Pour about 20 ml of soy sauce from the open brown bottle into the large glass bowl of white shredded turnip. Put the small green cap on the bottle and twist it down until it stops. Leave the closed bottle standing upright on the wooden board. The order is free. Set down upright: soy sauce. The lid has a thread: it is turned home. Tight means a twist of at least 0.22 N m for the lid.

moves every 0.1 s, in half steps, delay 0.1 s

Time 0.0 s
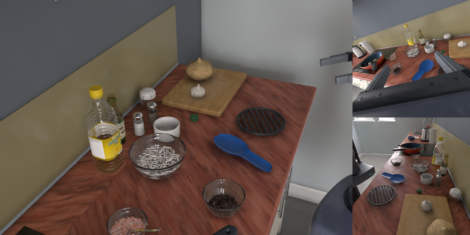C534 R598619476402519500501506600110e622556417

hold
R494500501
R484502504500500498500
R466506506499500496500
R445508511501502496500
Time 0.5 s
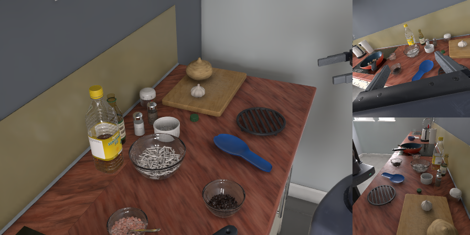C534 R596619477402520500501506600110e622556417

R425510515501502494500
R410512519500502492500
R402512520502502489500
R402512519502504489500
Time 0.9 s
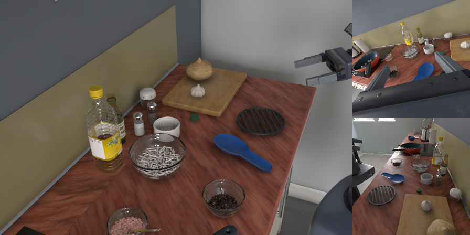C534 R578622480403526501502506600110e623556413

R402512519500504490500
R400512521500504490500
R403512522502504491500
R400514521502504491500
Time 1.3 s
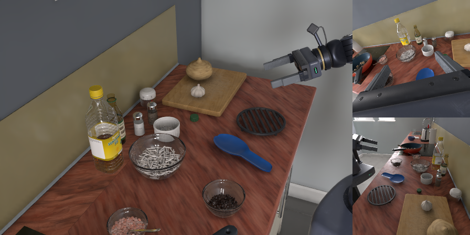C534 R557624484406534503505505600110e626556413

R402512520500502490500
R400512521500502490500
R402514520502504489500
R402514520502504491500
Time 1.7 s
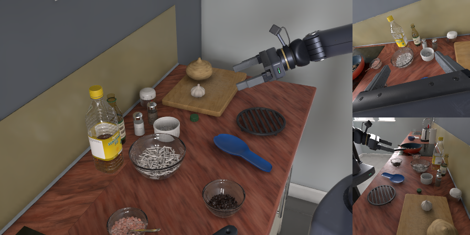C534 R535628488409541505507504600110e624556424

R400512521500502492500
R403512522500502490500
R402512520500502490500
R400512521502502489500
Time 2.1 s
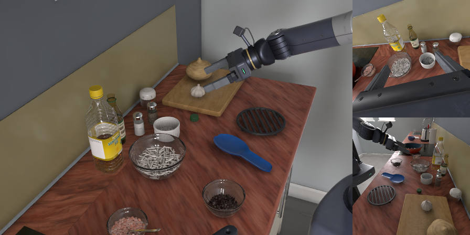C534 R516630492412547506508503600110e615557434

R400512521502504489500
R402512520500504492500
R404512520500502492500
R401514523502502489500
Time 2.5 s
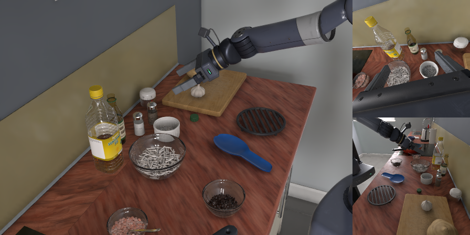C534 R492634497416554508511502599110e601561443

R410512521502502491500
R422508516500502492500
R443504513501502494500
R463504509
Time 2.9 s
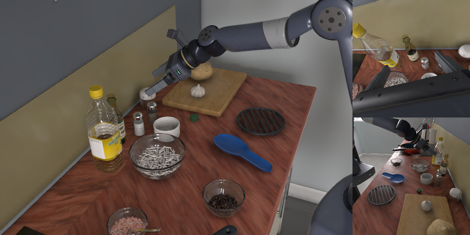C534 R473636500420560509512501599110e587569450

R484500504500502500500
hold
hold
hold
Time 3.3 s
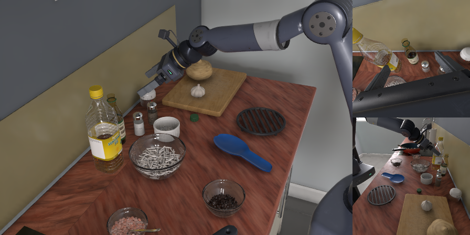C534 R469637501421560510513500599110e582572451

hold
hold
R504496501
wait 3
R498506498
R489516498500500500495
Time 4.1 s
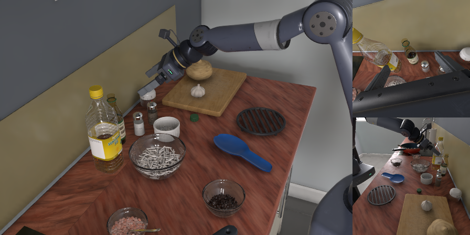C534 R469637501421560510513500599110e583572451

R473532500
R461546499500500500490
R448562498
R440568497500500500494
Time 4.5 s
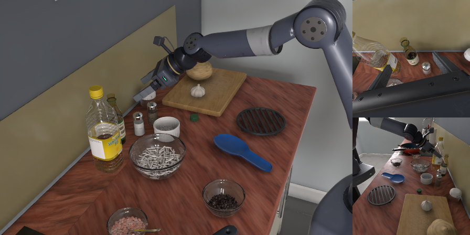C534 R464643501421561510512500599099e577576453

R436572498
R438572500500500502494
R447562500
R453552501500500500495
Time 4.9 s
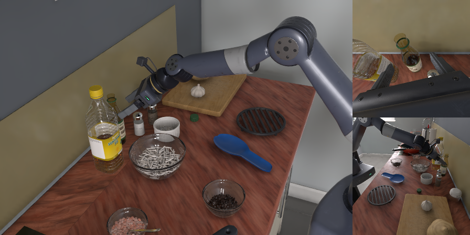C534 R450659501421561510512500599087e564589457

R464540502
R470532503
R478522503
R488512501500500502500
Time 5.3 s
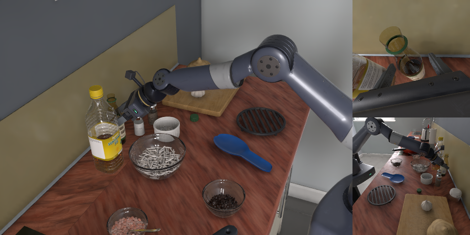C534 R442669501421561510512500599082e556600459

R496504501
R500498500500500502497
R502498500500500500500
hold
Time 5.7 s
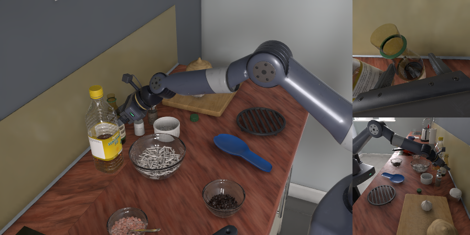C534 R438672502421560510512500599079e555602460

hold
hold
R502500498500500500492
R499504496
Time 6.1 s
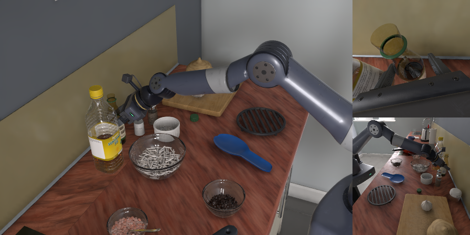C534 R438672501421560510512500599079e555603460

R499502496500500500492
hold
R502496500500500500492
hold
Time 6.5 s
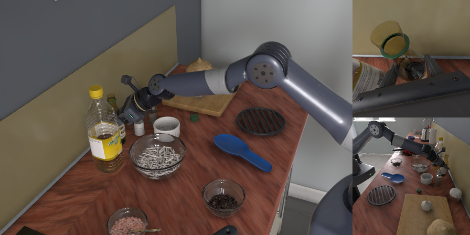C534 R438672501421561510512500599059e554603460

R504498501500500502492
R504498501
R502498502500500500492
R502498500
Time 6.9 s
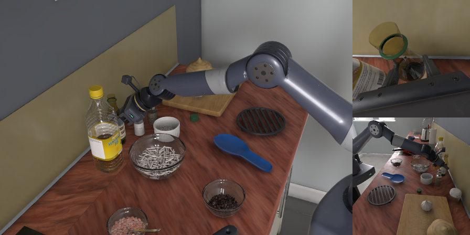C534 R438672501421560510512500599055e554603460

hold
hold
hold
R502488500
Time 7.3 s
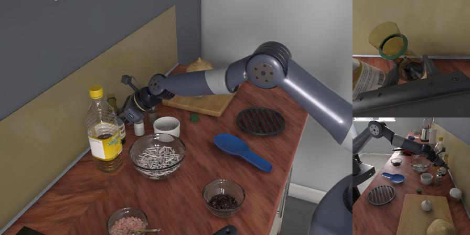C534 R438672501421561510512500599055e554603460

R502476500
R502450502
R506430501
R512414497500498502500
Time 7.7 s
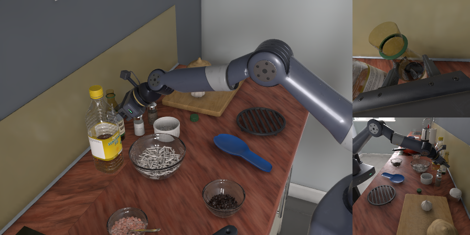C534 R438666501421561510512500599055e555601459

R521412493500496500500
R540430489500488500500
R563452479500480502500
R584474472500472502500
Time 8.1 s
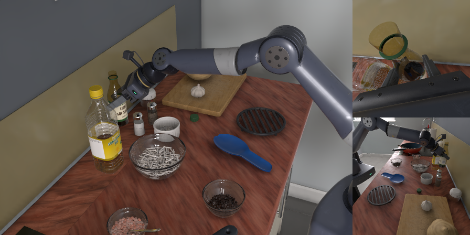C534 R444651499421561504506500600055e561592457

R595486468500470500500
R601492466500468500500
R603490466500466500500
R605492466500466500500
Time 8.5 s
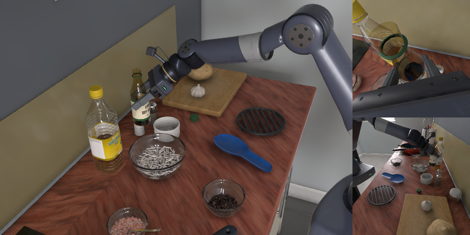C534 R464648492421560487484500599055e574580456

R605492466500466500500
R603492466500466500500
R602492468500468500500
R592494471500472500500
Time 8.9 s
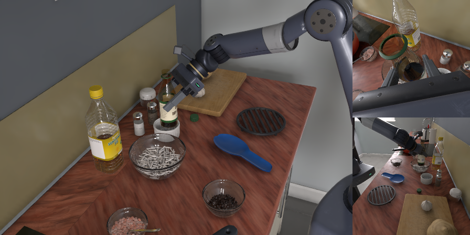C534 R485646485427560469460500592055e585572455

R578496474500476498500
R555496481500482498500
R535496490500488500500
R518498496
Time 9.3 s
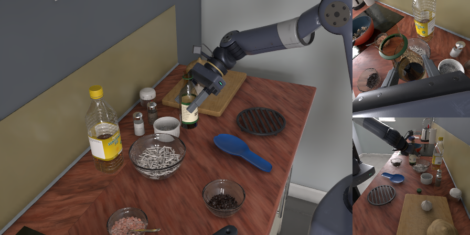C534 R499645480433561458447500585055e592568454

hold
hold
hold
hold
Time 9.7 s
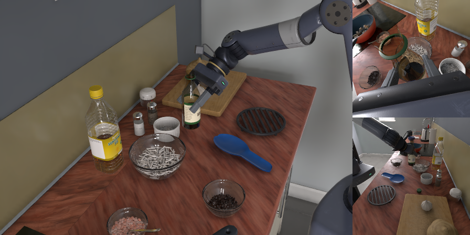C534 R501646480433561457446500584055e593568454

R504500501505500493500
R508502500510500481500
R511502502518498471500
R513504503524500464500
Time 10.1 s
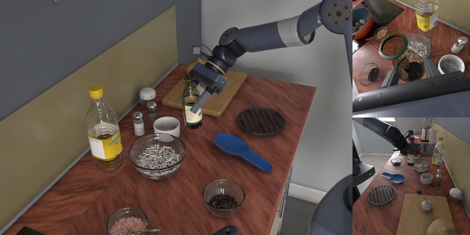C534 R501646480440569460445501584055e593567453

R513506505526500461500
R513508505527500459500
R512512506527500459500
R509516502527500459500
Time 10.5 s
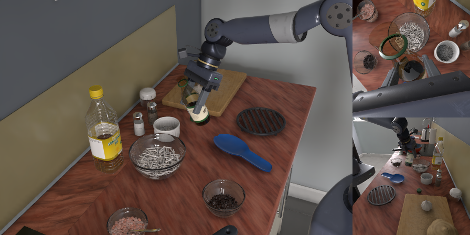C534 R504648482464590476445501584055e591567449

R507518503526500461500
R505520503526500461500
R504524501526500459500
R502526498526500461500
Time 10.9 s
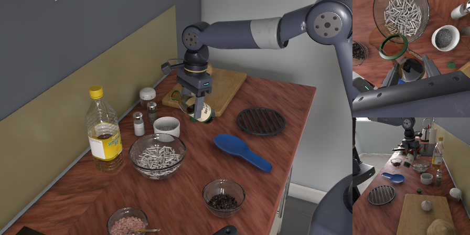C534 R504653482493600495445500584055e582570447

R500528498526500463500
R500528498523500464500
R502526498520500469500
R504524499518500473500
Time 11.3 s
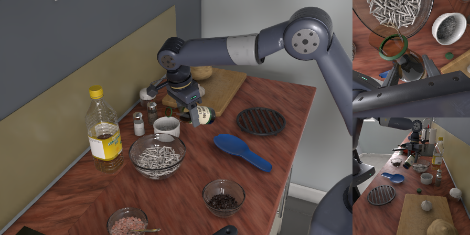C534 R504660482520597513445501584055e570578445

R506518501515500478500
R509516502514500478500
R507514503514500480500
R507512503512500481500
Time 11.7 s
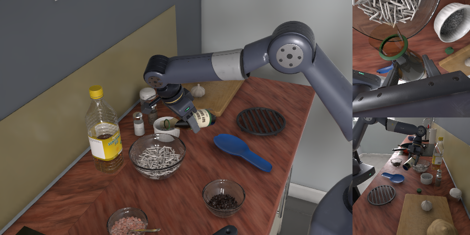C534 R504664482535591522445500584055e562585444

R507508503509500486500
R506506501508500488500
hold
R504500499503500495500
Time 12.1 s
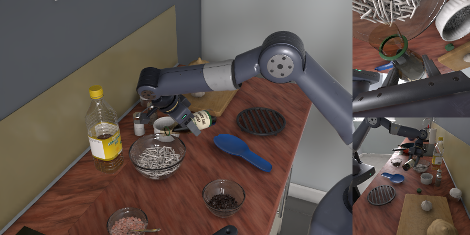C534 R505667482546584529445500584055e557590443

hold
R502498502
hold
hold
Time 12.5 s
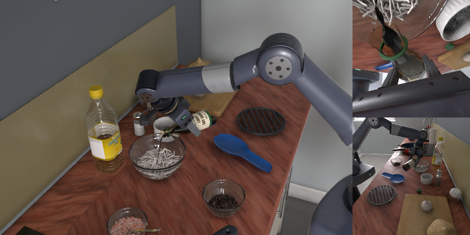C534 R505668483547583530445500584055e556591443

hold
hold
hold
hold
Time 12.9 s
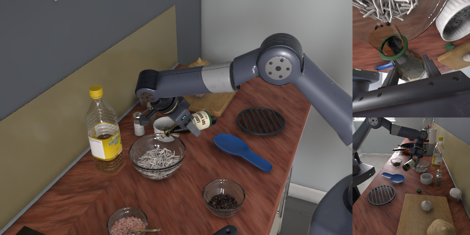C534 R505668483547583530445500584055e556591443

hold
hold
hold
hold
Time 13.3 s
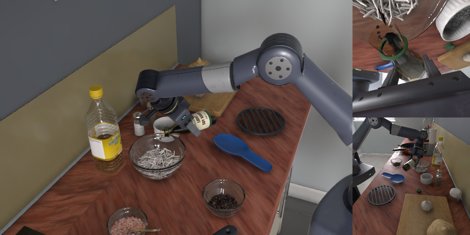C534 R505668483547583530445500584055e556591443

hold
hold
hold
hold
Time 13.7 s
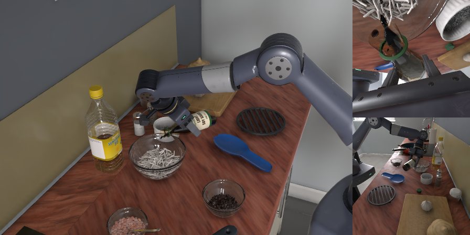C534 R505668483547583530445500584055e556591443

hold
hold
hold
hold
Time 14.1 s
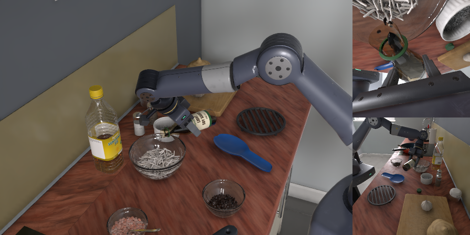C534 R505668483547583530445500584055e556591443

hold
hold
hold
hold
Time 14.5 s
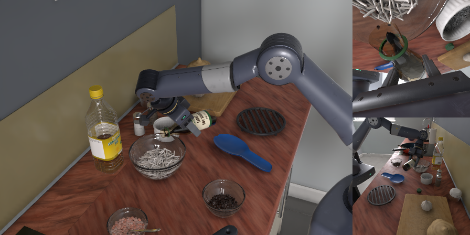C534 R505668483547583530445500584055e556591443

hold
hold
hold
hold
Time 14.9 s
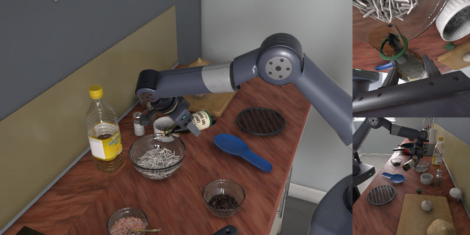C534 R505668483547583530445500584055e556591443

hold
hold
hold
hold
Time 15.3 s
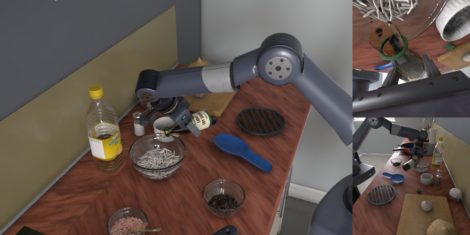C534 R505668483547583530445500584055e556591443

hold
hold
hold
hold
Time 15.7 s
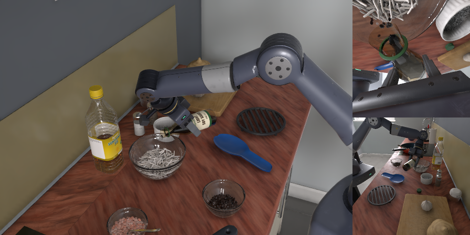C534 R505668483547583530445500584055e556591443

hold
hold
hold
hold
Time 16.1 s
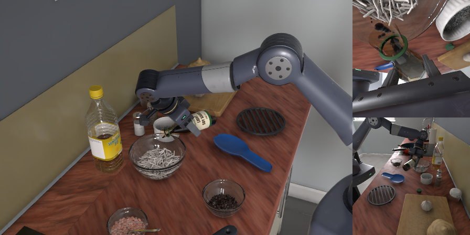C534 R505668483547583530445500584055e556591443

hold
hold
hold
hold
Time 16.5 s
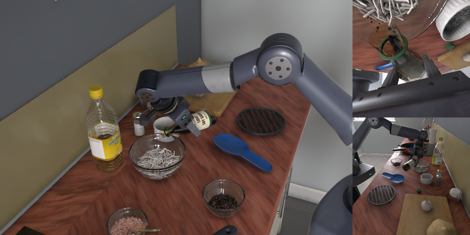C534 R505668483547583530445500584055e556591443

hold
hold
hold
hold
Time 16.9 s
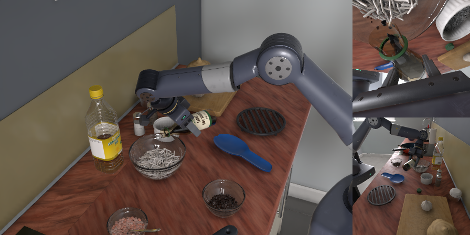C534 R505668483547583530445500584055e556591443

hold
hold
hold
hold
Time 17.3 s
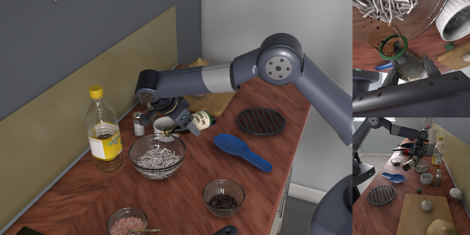C534 R505668483547583530445500584055e556591443

hold
hold
hold
hold
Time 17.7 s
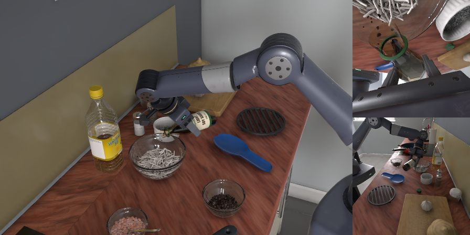C534 R505668483547583530445500584055e556591443

hold
hold
hold
hold
